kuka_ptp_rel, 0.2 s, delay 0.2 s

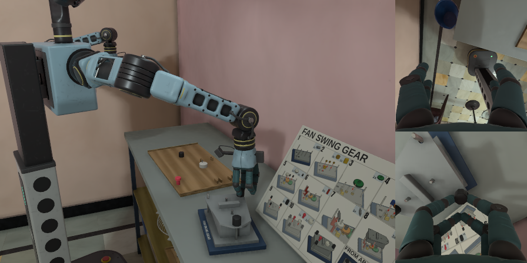R joints 17 95 -43 79 97 -61 -45, 360 -630 93, 5 -7 -100, 86 51 0, 16, tips 18 -16 130, 19 16 131, -19 5 127, -19 -5 127. L joints 114 89 -95 129 -78 104 -48, 342 333 298, 0 0 -100, 0 -100 0, 112, tips 19 66 131, 19 -66 131, -19 -66 131, -19 66 131. Torso joints 742. Base. Camera -240 -1246 555, 54 78 -31, 82 -57 -1

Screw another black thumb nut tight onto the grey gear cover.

R: PTP_REL {A1 -0.18, A2 -0.29, A3 0.46, A4 -0.24, A5 0.01, A6 -2.41, A7 25.21}
R: GRIP(1.2)
L: PTP_REL {A1 -0.02, A2 -0.04, A3 -0.02, A4 -0.06, A5 -0.02, A6 -0.02, A7 -0.02}
